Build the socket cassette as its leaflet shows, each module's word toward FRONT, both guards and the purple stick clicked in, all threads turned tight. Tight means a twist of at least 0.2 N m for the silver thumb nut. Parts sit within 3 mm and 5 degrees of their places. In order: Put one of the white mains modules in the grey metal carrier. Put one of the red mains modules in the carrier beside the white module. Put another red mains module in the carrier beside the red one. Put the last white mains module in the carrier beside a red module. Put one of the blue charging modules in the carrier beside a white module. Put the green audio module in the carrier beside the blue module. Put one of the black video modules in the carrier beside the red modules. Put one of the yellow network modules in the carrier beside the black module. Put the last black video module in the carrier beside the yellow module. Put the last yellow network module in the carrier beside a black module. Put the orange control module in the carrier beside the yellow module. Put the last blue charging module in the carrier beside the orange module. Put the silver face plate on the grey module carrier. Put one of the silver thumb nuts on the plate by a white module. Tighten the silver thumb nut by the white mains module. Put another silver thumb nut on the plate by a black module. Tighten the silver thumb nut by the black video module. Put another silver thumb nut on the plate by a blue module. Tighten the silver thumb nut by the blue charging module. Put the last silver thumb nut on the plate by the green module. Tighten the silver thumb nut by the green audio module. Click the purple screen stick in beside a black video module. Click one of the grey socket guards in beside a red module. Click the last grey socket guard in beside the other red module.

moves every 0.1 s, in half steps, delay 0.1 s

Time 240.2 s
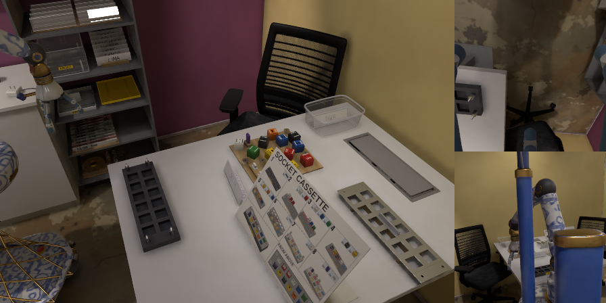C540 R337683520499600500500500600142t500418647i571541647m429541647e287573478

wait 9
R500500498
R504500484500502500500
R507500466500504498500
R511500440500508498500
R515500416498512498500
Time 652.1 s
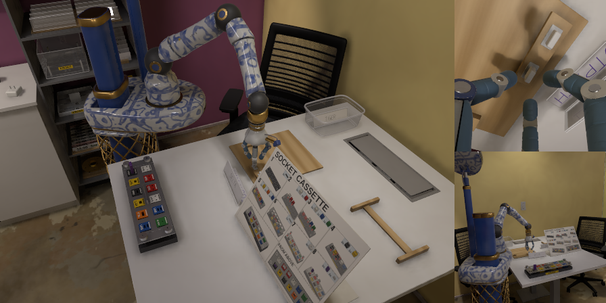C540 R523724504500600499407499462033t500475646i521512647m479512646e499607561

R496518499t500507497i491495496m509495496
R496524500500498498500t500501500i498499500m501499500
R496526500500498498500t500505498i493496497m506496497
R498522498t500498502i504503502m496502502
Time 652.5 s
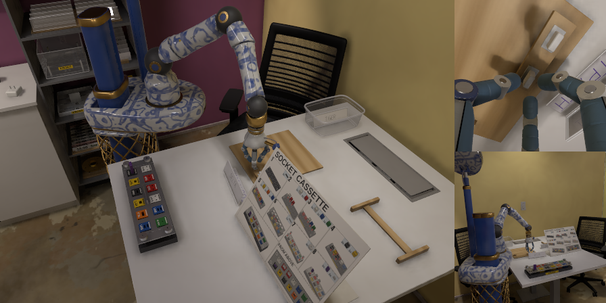C540 R522729504500600500408500461023t500479645i516509645m483509645e500609558

R500516500m497502502
R500512500i505503502
hold
hold
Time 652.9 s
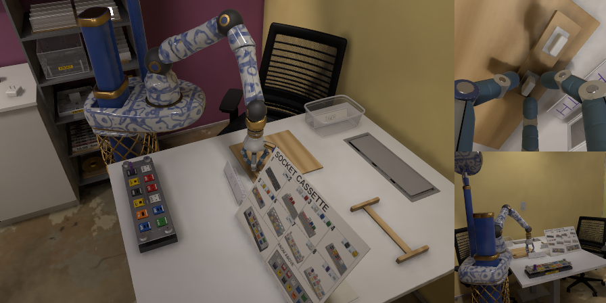C540 R522732504500600500408500460029t500477647i519511646m481511647e501610557

hold
Rt500503500i498499500m502499500
Rt500505500i496498500m504498500
Rt500505500
Rt500505500i496498500m504497500
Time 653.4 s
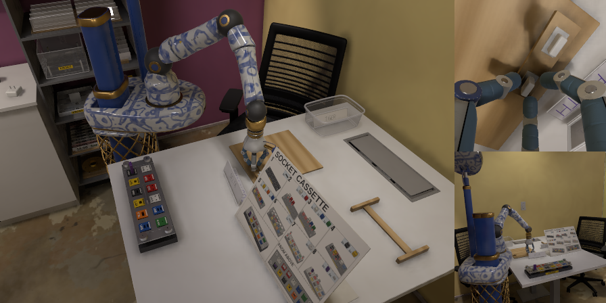C540 R522732504500600500408500460022t500481647i517510646m483510647e501610557

Rt500505500i496498500m504497500
Rt500505500i496498500m504497500
Rt500505500i496498500m505498500
Rt500505500i496497500m505498500
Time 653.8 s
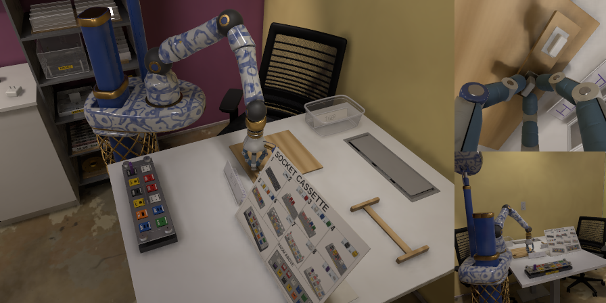C540 R522732504500600500408500460013t500487647i513508647m487507647e501610557

Rt500503499i497498499m504498498
Rt500507496i491494495m509494494
Rt500511493i486491491m514491490
Rt500509494i490493493m509493494
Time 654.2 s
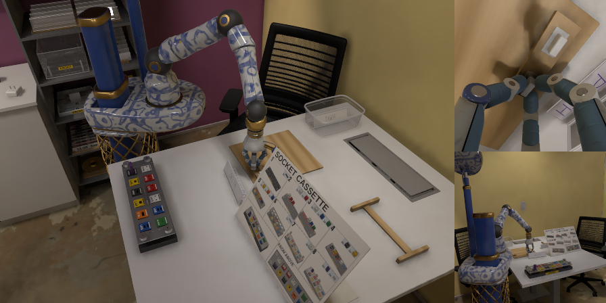C540 R522732504500600500408500460007t500487647i511507646m492506645e501610557

R500498500t500509495m505494496
R498492500i493493495m502494498
R498480500t500510495i495493496
R498462500
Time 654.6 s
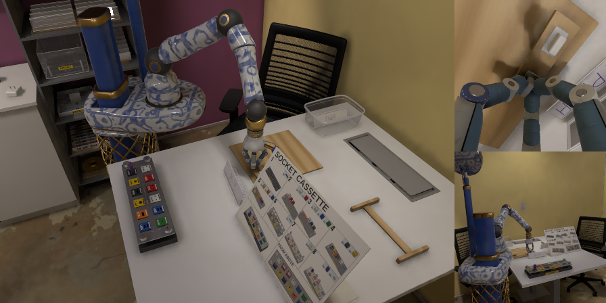C540 R522730504501600500408501460005t500487646i508507644m493506644e500609558

R494446499t500511495m502492498
R479434497
R459432491502500500500t500513494i494491495m504491496
R434442486502500498500t500514493i493490495m505490495
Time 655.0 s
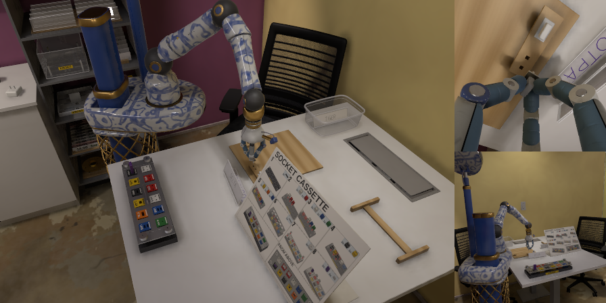C540 R518717503501600500408501460005t500487646i508507644m493506645e494600560

R411458481502502498500t500515492i493489494m506490494
R388476474t500514492
R376492473502502500500m505489495
R368500472502502498500
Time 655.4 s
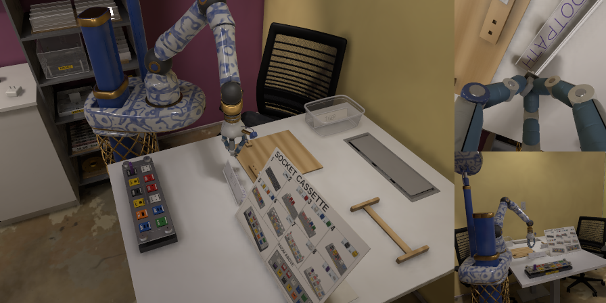C540 R496711498503600501408503462005t500487646i508506644m493505644e483590554

R365500470
R368500472502500500500i495490495m503490496
R368500472502500500500e453488449
R370500472502502498500e453494449
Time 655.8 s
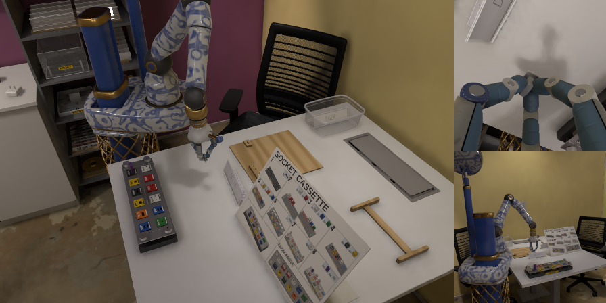C540 R467711493506600502408506462005t500487646i508506644m493505644e471585543

R368500472e449496446
R370502474e447500444
R370504474500502500500t500515492i496489495m502489496e446506442
R382510476502502498500e452514441
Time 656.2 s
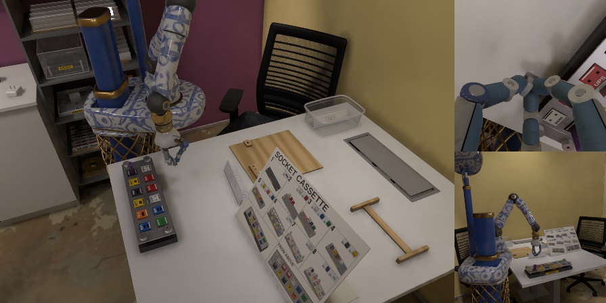C540 R439711487507600502407508463005t500487646i508506644m493505644e459585531

R399520480
R428530487
R453534492
R477528495
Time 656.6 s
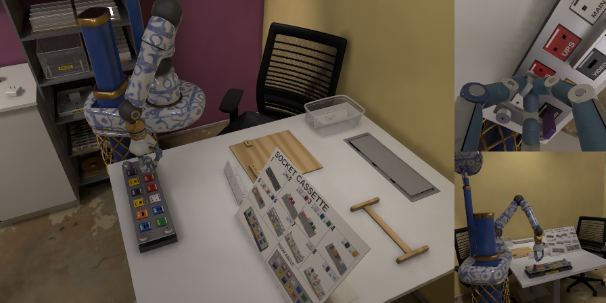C540 R423717484508600503407509464005t500487646i508506644m493505644e452590519

R494520499i497489495m501490496
R500512500
hold
hold
